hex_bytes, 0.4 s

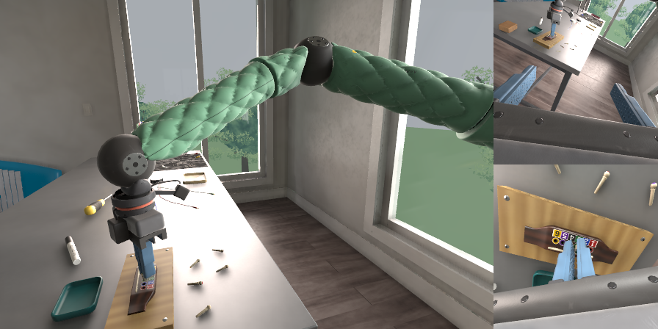R -195 291 416, 3 100 3, 72 0 -69, 6. L 208 108 -25, -47 23 85, 85 -14 51, 110. Camera 340, -1 22 97, 100 2 0

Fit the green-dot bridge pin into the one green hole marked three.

80B7FE83081279E7FCFFF7FF803800800800800000
